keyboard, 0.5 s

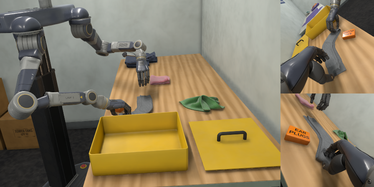R -143 621 1225, 26 95 16, 81 -30 49, 21, tips 16 33 122, 21 66 124, 4 70 124, -13 67 122, -28 69 110. L -39 540 1502, 0 100 -7, -4 7 100, 49, tips 15 -15 124, 21 -79 125, 4 -79 125, -12 -80 122, -28 -82 110. Base. Camera 639, -3 38 93, 100 8 0

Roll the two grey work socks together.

R> d5 r1 w3 x11 thumb 0 3 0 index 0 -5 -1 middle 0 -5 0 ring 0 -3 0 little -1 -5 0 L> x1
